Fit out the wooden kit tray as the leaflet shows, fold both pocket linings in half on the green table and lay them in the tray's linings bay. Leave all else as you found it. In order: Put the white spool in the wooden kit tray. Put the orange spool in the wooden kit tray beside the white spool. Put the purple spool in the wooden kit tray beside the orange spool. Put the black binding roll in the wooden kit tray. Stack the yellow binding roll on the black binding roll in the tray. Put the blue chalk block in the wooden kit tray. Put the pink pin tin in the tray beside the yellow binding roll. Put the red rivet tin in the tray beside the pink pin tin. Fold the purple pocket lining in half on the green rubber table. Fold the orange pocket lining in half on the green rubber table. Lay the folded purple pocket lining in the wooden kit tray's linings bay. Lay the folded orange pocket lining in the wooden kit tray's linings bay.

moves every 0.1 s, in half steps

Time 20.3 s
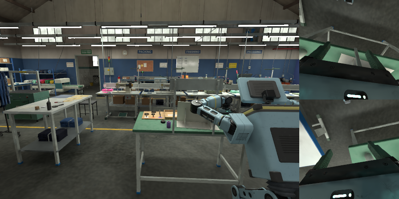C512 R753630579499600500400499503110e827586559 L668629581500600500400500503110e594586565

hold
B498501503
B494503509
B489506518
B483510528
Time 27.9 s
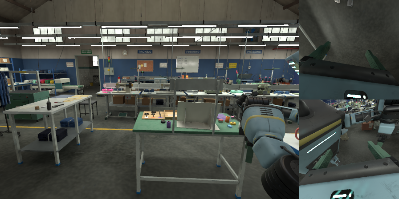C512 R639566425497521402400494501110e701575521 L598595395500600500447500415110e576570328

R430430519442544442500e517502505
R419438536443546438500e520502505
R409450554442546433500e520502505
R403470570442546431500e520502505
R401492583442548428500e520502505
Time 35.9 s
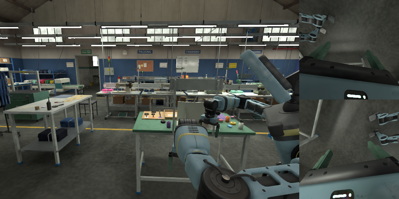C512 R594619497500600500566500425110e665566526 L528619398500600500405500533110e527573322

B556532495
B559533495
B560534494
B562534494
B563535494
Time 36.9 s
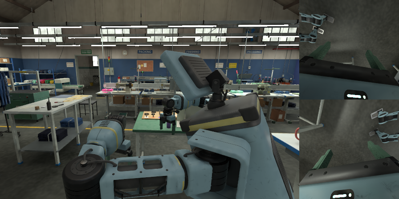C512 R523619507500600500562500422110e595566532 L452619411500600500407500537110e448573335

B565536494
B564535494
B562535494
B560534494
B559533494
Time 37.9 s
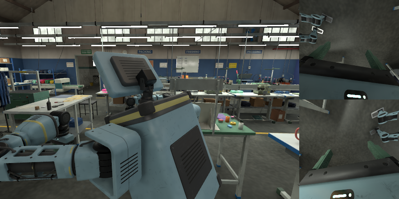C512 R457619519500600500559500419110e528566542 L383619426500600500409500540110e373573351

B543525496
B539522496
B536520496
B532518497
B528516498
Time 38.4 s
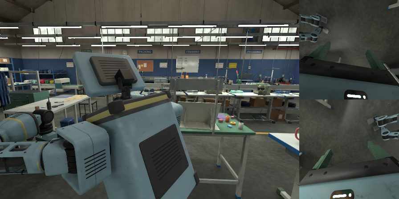C512 R433619524500600500558500418110e506566546 L356619432500600500409500542110e349573357

B524514498
B520511498
B516509498
B511506499
B507504499
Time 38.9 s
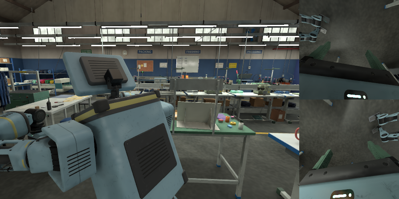C512 R422619527500600500557500418110e495566548 L345619435500600500409500542110e337573360

hold
B502500499
B505500498
B509500497
B513500495
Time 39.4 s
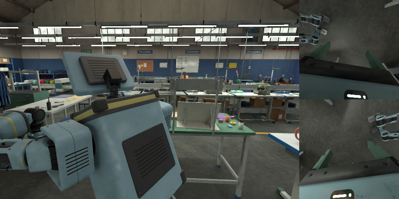C512 R421619528500600500557500418110e494566549 L344619437500600500410500543110e334573362

B516500493
B520500492
B523500490
B526500489
B529500488
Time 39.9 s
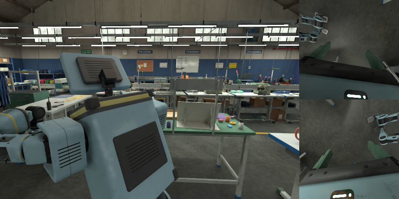C512 R417619536500600500554500416110e490566555 L337619447500600500411500546110e324573374

B533499486
B536499485
B539499484
B542500482
B545500481
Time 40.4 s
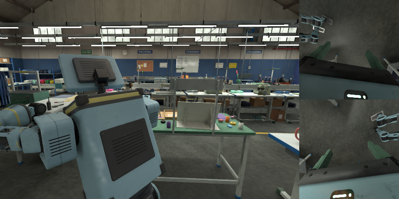C512 R409619554500600500549500413110e484566567 L324619470500600500414500551110e307573396

B548499480
B551499479
B553499477
B555499476
B558499476
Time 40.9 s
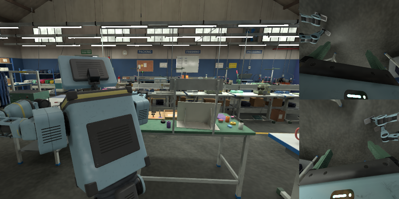C512 R401619574500600500542500409110e476566584 L310619497500600500418500557110e286573428

B560499475
B562498474
B565498473
B567498472
B568498471
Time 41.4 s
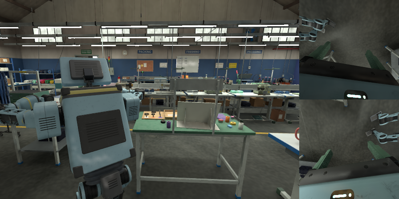C512 R393619606500600500532500405110e469566606 L293619540500600500425500566110e264573470

B569498471
B570498470
B572498469
B574498469
B574498469
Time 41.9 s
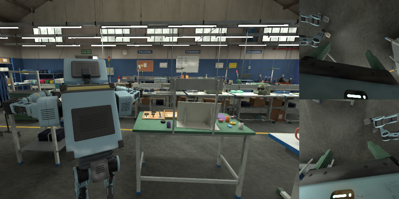C512 R388619640500600500521500402110e463566631 L281619585500600500433500574110e244573519

B575498468
B575498468
B576498468
B577498468
B578498468
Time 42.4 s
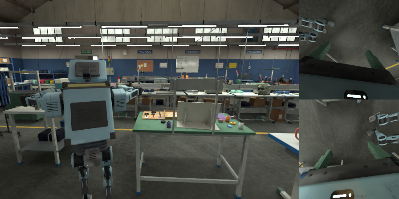C512 R386619673500600500511500401110e461566659 L275619630500600500441500581110e229573574

B576498468
B576498468
B576498468
B576498468
B575498468
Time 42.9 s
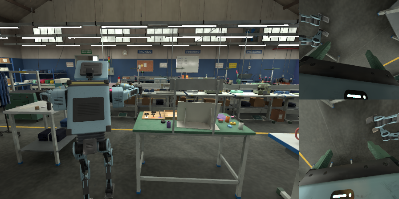C512 R389619714500600500497500400110e461566687 L273619686500600500453500588110e221573631

B574498469
B573498469
B572498470
B570498470
B569498471
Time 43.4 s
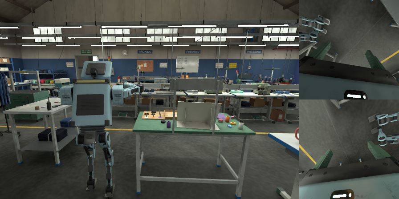C512 R397619748500600500486500401110e465566713 L278619734500600500463500593110e220573685

B567498471
B566499472
B564499473
B562499474
B559498475
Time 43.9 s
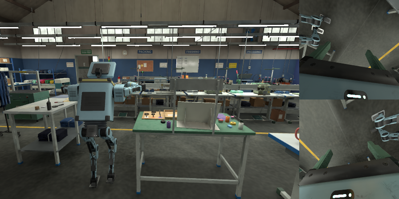C512 R406619776500600500476500403110e470566736 L286619773500600500472500596110e224573734

B558499476
B556499477
B553499478
B550499479
B547499480
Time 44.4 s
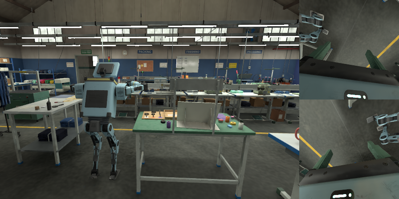C512 R416619801500600500468500405110e477566755 L297619808500600500481500598110e232573774

B544499481
B541499483
B538500484
B535500485
B532500486
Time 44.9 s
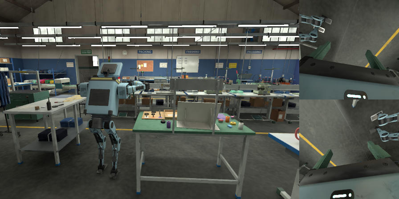C512 R426619818500600500461500408110e483566768 L307619834500600500487500599110e240573803

B529500488
B526500489
B522499491
B519500492
B515500494
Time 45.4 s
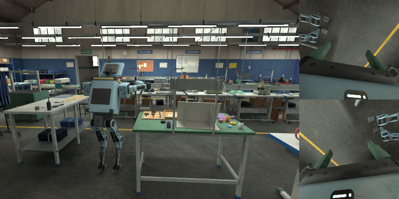C512 R433619830500600500457500410110e487566776 L315619851500600500492500600110e245573821

B512500495
B508500497
B504500498
B503500498
B506502493
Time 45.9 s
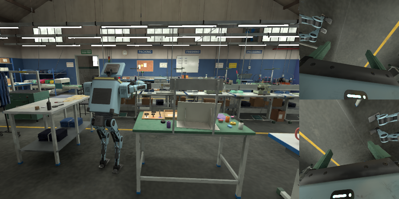C512 R435619833500600500456500410110e489566779 L317619855500600500493500600110e247573826

B513505486
B522507477
B531509468
B538511460
B544513453
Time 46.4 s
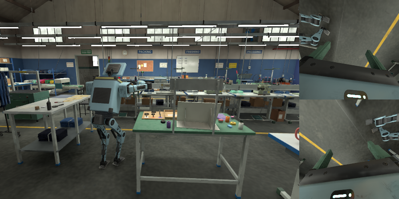C512 R443619838500600500448500415110e491566779 L328619871500600500503500600110e255573849

B550514447
B556515441
B560516437
B564517433
B566518431
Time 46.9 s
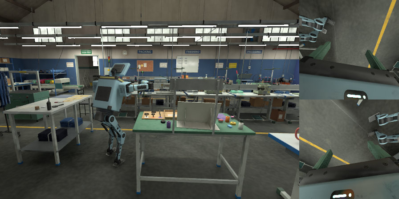C512 R464619847500600500430500429110e498566779 L359619906500600500525500597110e284573900

B568518428
B568518428
B568518428
B567517430
B564517433
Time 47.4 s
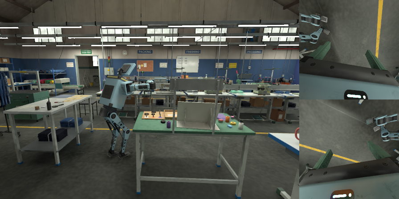C512 R490619852500600500413500450110e505566776 L406619936500600500550500587110e331573951

B560516436
B555515441
B550514446
B545513453
B538511460
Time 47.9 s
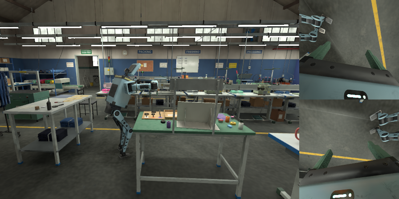C512 R513619850500600500405500470110e510566773 L448619951500600499568500574110e378573981

B530509468
B522507476
B515505484
hold
hold
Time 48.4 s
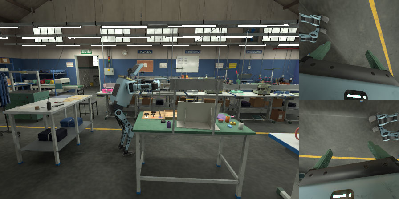C512 R521620848500600500403500478110e512566772 L465619954500600499573500568110e398573990

hold
hold
hold
hold
hold
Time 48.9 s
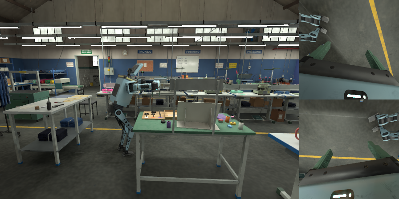C512 R520619848500600500403500477110e512566772 L464619953500600500573500568110e397573990

hold
hold
B503500499
B507500497
B511500494
B514500492
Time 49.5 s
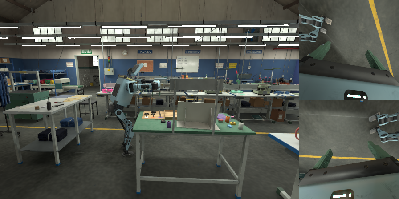C512 R522619848500600500402500478110e514566772 L467619954500600500574500567110e401573991

B518500491
B522499490
B526499488
B530499485
B533500483
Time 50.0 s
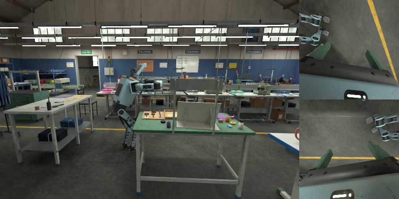C512 R534619848500600500402500483110e522566772 L483619956500600500577500564110e418573996

B536500482
B540499480
B543499479
B547499477
B550498475
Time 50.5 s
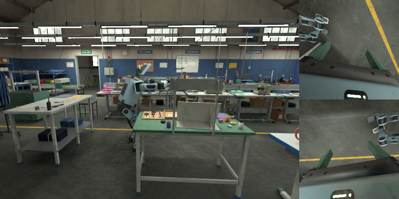C512 R553619846500600500400500490110e536566772 L511619958500600500581500558110e450573999

B552498474
B555498473
B558499472
B560498470
B563498469
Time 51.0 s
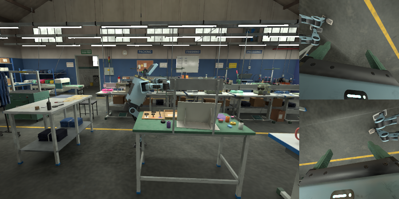C512 R580619842500600500400500501110e555566770 L550619958500600500587500549110e493573999

B565498468
B567498467
B569497466
B570497465
B572497464
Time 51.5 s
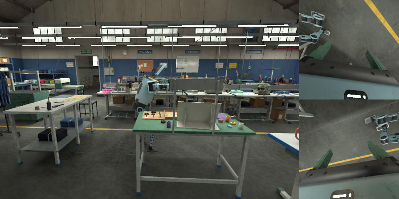C512 R608619835500600500401500512110e577566765 L591619953500600500592500539110e546573999

B573497464
B574497464
B574497463
B575497462
B576497462
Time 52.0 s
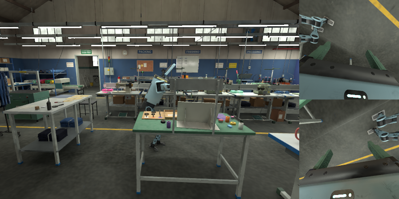C512 R644619819500600500404500527110e601566757 L646619939500600500597500525110e605573999

B576497463
B577497463
B576497462
B576497462
B575498463
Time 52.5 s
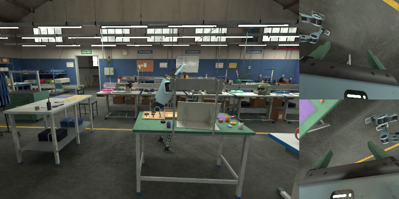C512 R673619802500600500408500539110e624566744 L690619921500600500599500512110e663573987

B574498463
B573497464
B573497464
B571497465
B570497465
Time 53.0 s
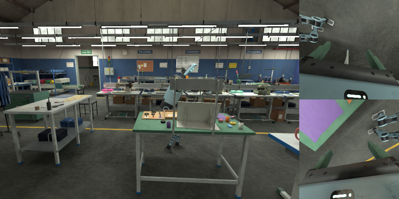C512 R703619778500600500415500553110e644566730 L738619892500600500600500497110e716573965

B568498466
B565498468
B563498469
B562498470
B559498471
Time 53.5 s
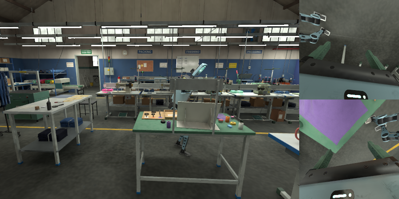C512 R723619757500600500421500562110e660566714 L770619867500600500599500486110e760573939

B556498472
B553498473
B551499475
B548499476
B545499478
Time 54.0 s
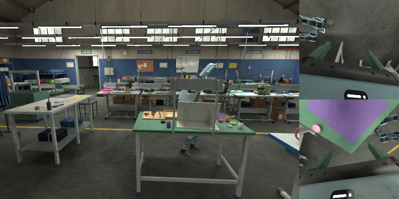C512 R740619734500600500429500570110e671566700 L799619838500600500597500475110e793573914

B542499479
B538499481
B534499483
B531499485
B528500486
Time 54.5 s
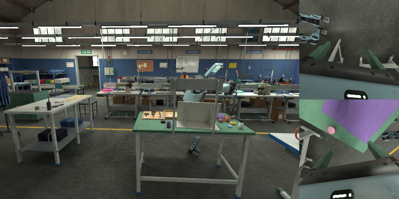C512 R749619719500600500434500575110e679566690 L815619819500600500595500468110e815573895

B524500488
B520500490
B516500492
B513500494
B509500496
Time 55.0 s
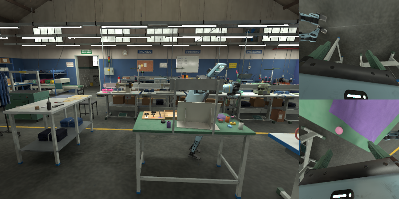C512 R754619711500600500436500577110e682566684 L823619809500600500594500465110e826573884

hold
hold
hold
hold
hold
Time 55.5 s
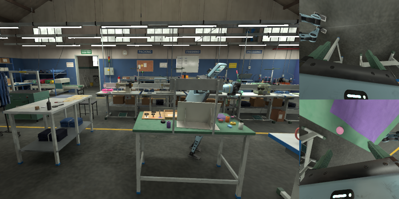C512 R754619710500600500437500577110e683566684 L824619807500600500593500464110e827573883

hold
hold
hold
R497500486499498501460
R494500469497494503460
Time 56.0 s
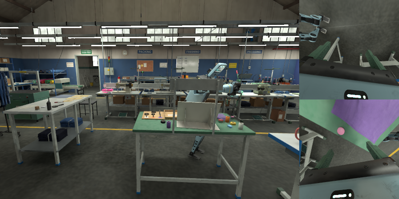C512 R754619708499600499436500577095e682566684 L824619807500600500593500464110e827573883

R486500442494488503467
R478500418492484503500
R475500399490480504500
R473500392490478504500e466498498
R473500389489478506500e473496499
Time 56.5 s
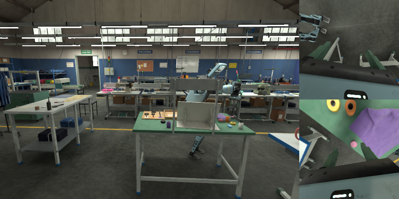C512 R748619684496600492424502564069e675567683 L824619807500600500593500464110e827573883

R475498387489478506500e479500499
R473500389489478506500e484502499
R472500387489478506500e486500500
R475496387487478505500
R476498389487478505500
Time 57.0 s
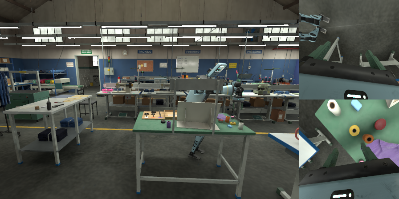C512 R740619653493598481412503547069e670567683 L824619807500600500593500464110e827573883

R475502390487478507500
R476500389487476507500
R476504389487476507500
R476510392487476505500e517502500
R481524404487478505500e518502501
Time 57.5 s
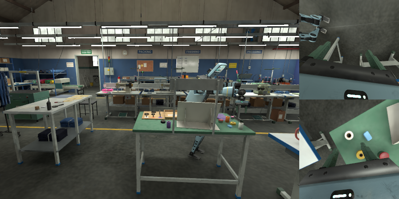C512 R733621624493595470404501527069e673568683 L824619807500600500593500464110e827573883

R485540423490482504500e525514499
R492556448494490503500
R496566469
R501556487
R501538496
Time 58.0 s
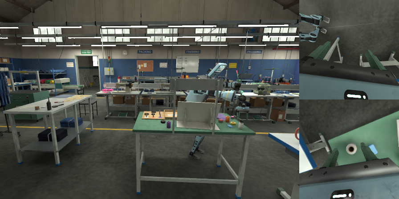C512 R731635614493594467402500521069e679574683 L824619807500600500593500464110e827573883

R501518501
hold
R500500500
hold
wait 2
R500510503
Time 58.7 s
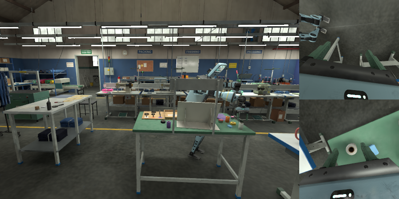C512 R731636614493594467402500521069e679575683 L824619807500600500593500464110e827573883

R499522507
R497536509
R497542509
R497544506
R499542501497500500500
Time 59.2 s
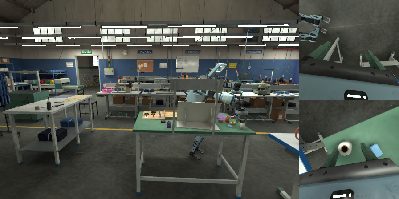C512 R731646616493594467402500521069e678579683 L824619807500600500593500464110e827573883

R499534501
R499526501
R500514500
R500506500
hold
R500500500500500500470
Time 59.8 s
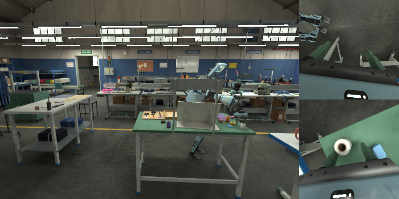C512 R731651616493594466402500521069e678581683 L824619807500600500593500464110e827573883

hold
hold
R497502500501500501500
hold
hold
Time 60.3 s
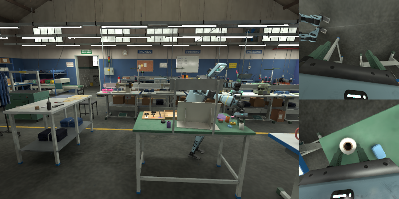C512 R731651616493594466402500521042e679581683 L824619807500600500593500464110e827573883

R500502500500500500496
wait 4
R500490500
R500472500
R501442499e491468497
R500418503
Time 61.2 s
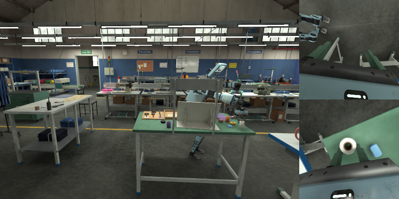C512 R731642616493594466402500521042e677578683 L824619807500600500593500464110e827573883

R503402511
R506400522501500499500
R510414545506508497500
R514434569508514497500
R519460590510520496500e483480500
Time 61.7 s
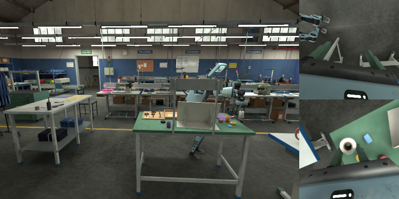C512 R733621625493595469403501526042e672569683 L824619807500600500593500464110e827573883

R522482604511524494500e486486500
R524496611513524493500e489492500
R524500611513522493500
R524504611513522495500
R525504613513524495500
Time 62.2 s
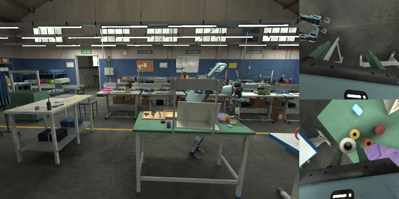C512 R739619654493598479411503546042e668567683 L824619807500600500593500464110e827573883

R528502613513524493500
R527504614513522493500e514498500
R527504614513522495500e517498500
R525502613513522495500e527498501
R525502613513522495500e527498501
